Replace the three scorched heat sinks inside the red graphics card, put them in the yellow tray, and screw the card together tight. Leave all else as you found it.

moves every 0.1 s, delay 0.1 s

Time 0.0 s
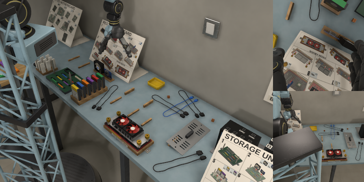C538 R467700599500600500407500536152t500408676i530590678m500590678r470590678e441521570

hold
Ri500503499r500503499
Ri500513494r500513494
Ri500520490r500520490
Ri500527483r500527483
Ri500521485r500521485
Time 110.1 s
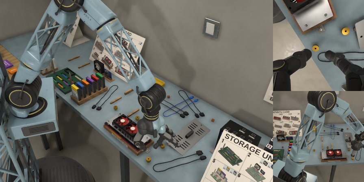C538 R515728439501600500597499526031t500472676i530620661m500526678r470620661e443578483

R500511500500501500500r500503497
Ri500502499r500502498
R499499501500500500500
hold
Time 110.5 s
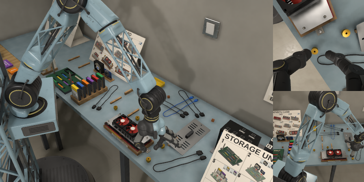C538 R515731439500600500597500525031t500472676i530625657m500526678r470624657e445579483

Rm500501500
Rt500491503i500496503m500510502r500496504
Rt500470507i500487510m500530506r500485512
Rt500450503i500478514m500544503r500474517
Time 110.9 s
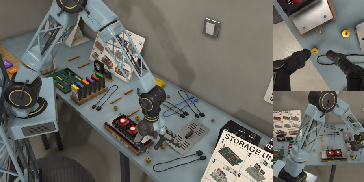C538 R515731439500600500597500525053t500462680i530616665m500538682r470620661e445579483

Rt500447497i500476513m500551497r500473516
Rt500462494i500484507m500536494r500480510
Rt500479494i500492502
hold
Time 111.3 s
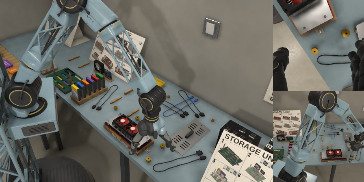C538 R515731439500600500597500525150t500413678i530591678m500587679r470593677e445579483

hold
R496500505500498500500t500499499i500498500m500499500r500498500
R491499512500495500500t500504500i500495500m500495500r500495500e493495507
R485497521500491500500t500507500i500492500m500492500r500492500
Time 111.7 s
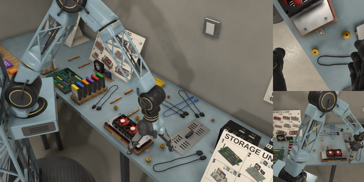C538 R513731442500600500596500528152t500410676i530588678m500587679r470588678e444578484

R480496528500488500500t500509500i500491500m500490500r500490500
R475496534500486500500t500510500i500490500m500490500r500490500
R472495538500485500500t500509500i500490500m500490500r500490500
R472495541500484500500t500507499i500490499m500490499r500490499
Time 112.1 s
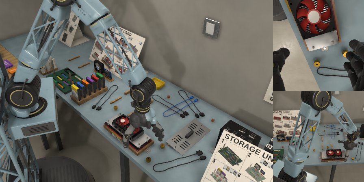C538 R505730453501600500590499544132t500420677i530576679m500576679r470576678e437574487

R472495540500483501500t500506499i500490499m500490499r500490499
R473496537500484501500t500506499i500489500m500490500r500490500
R475498534500486501500t500507499i500494500m500495500r500494500
R482505524500490501500t500508500i500494500m500494500r500494500
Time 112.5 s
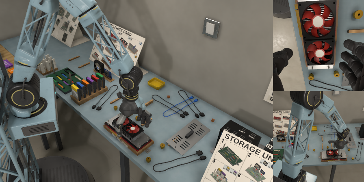C538 R492728471501600499575500566110t500429676i530563678m500563678r470563678e422567490

R489513515500494501500t500509500i500496500
R496517507t500501500m500498500
R498515502t500508501i500493501m500493501r500493501
R500508499t500501500i500499500m500499500r500499500
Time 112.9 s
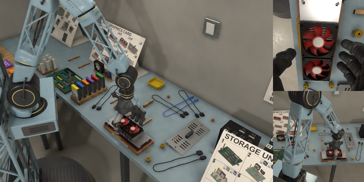C538 R489734476500600499572501570100t500435676i530558678m500558678r470558678e425568492

Rt500504500
R500500500r500502500
Rt500501500i500498500m500498500r500498500
Rt500504500i500494500m500494500r500494500
Rt500507500i500491500m500491500r500490500
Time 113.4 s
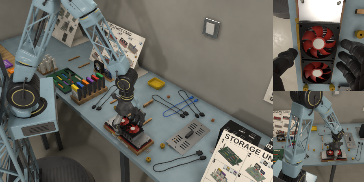C538 R489734475500600499572501570096t500438676i530558678m500558678r470558678e426569492

Rt500510500i500489500m500489500r500489500
Rt500510500i500489500m500489500r500489500
Rt500509500i500495500m500495500r500495500
Rt500509500i500499500m500501500r500501500
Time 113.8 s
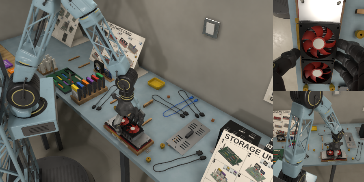C538 R489734475500600500572501570076t500447676i530546678m500546678r470546678e426569492

Rt500503500i500498500m500498500r500498500
Rt500512498i500492499m500491499r500492499
Rt500520496i500487498m500486498r500486498
Rt500523496i500486498m500486498r500486498
Rt500524495i500485498m500485498r500485498
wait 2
R500496500
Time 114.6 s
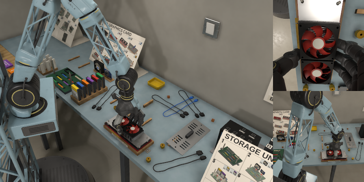C538 R489735475500600500572500570070t500451676i530544678m500544678r470544678e426569492

R500492500
R500488500
R500487500
R500486500
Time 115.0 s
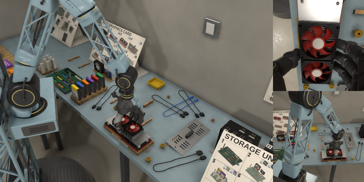C538 R489732475500600500572500570070t500450676i530544678m500544678r470544678e424568491

R500487500
R500492500
hold
hold
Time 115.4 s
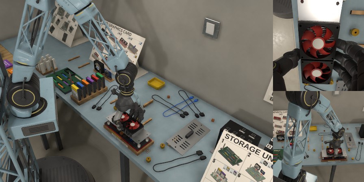C538 R489728475500600500572500570070t500450676i530544678m500544678r470544678e420566491

R501494504
R502489511
R503490522e492498510
R505495532e497501515
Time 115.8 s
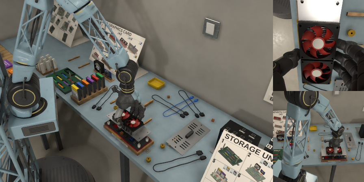C538 R490725480500600500572500570070t500450676i530544678m500544678r470544678e418565493

R507498538
R507498538
R506497537
R507497538
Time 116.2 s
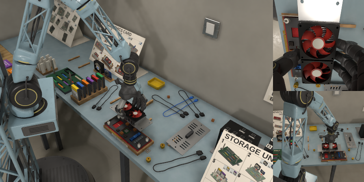C538 R492725494500600499572501570070t500450676i530543678m500544678r470544678e418566498

R507497538
R507497538
R507498538
R507500538
